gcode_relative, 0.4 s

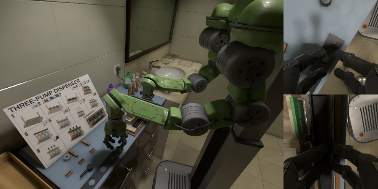R 380 -45 49, 3 -2 -100, -96 28 -4, 1, tips 18 -9 147, 18 8 146, -18 8 146, -18 -9 146. L 462 231 84, 0 -1 -100, -98 -19 0, 12, tips 18 14 146, 18 -14 147, -18 -14 146, -18 14 147. Base. Camera 287 656 650, 15 -84 -52, -97 -22 8

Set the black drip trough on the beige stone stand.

T1 G91 G1 X0.0 Y0.0 Z0.0 A0.0 B0.0 C0.0 S4.7
T1 M100 (thumb) 0.0 -1.7 -0.1
T1 M100 (index) 0.0 1.3 -0.8
T1 M100 (middle) 0.0 1.6 0.2
T1 M100 (ring) 0.0 -1.7 0.7
T2 G91 G1 X0.0 Y0.0 Z0.0 A0.0 B0.0 C0.0 S12.3
